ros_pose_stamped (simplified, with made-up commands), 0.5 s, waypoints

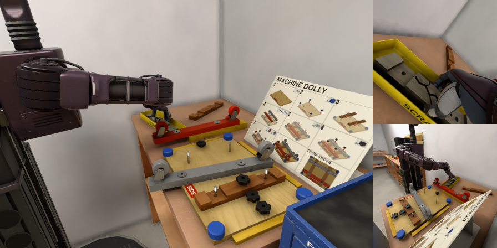R 462 195 26, -1 5 -100, 99 10 -1, 38, tips 13 15 104, 18 65 105, 4 65 105, -10 65 102, -23 61 92. Base. Camera 120 -725 435, 42 81 -41, 87 -49 -7
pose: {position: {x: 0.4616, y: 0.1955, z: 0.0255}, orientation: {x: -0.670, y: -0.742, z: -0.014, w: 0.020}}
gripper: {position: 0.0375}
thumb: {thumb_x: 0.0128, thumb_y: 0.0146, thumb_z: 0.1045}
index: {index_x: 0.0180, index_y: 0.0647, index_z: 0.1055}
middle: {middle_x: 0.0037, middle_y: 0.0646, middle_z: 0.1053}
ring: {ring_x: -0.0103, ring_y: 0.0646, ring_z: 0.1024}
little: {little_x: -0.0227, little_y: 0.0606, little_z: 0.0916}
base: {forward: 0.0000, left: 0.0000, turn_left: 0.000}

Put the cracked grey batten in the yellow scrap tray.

pose: {position: {x: 0.4618, y: 0.1954, z: 0.0581}, orientation: {x: -0.670, y: -0.742, z: -0.014, w: 0.020}}
gripper: {position: 0.0462}
thumb: {thumb_x: 0.0129, thumb_y: 0.0109, thumb_z: 0.1045}
index: {index_x: 0.0180, index_y: 0.0687, index_z: 0.1054}
middle: {middle_x: 0.0037, middle_y: 0.0686, middle_z: 0.1053}
ring: {ring_x: -0.0103, ring_y: 0.0689, ring_z: 0.1024}
little: {little_x: -0.0226, little_y: 0.0674, little_z: 0.0916}
